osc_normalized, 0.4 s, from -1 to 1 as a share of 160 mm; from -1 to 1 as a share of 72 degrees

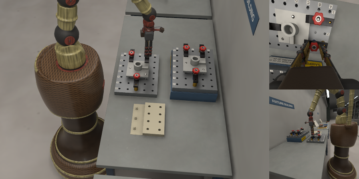R 456 221 120, -1 0 -100, -18 98 0, 37. Base. Camera 494 -1280 1427, -5 67 -74, 100 8 0

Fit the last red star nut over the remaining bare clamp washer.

[-0.005, -0.004, -0.037, 0.001, -0.003, -0.159, 0.60, 0.000, 0.000, 0.000]
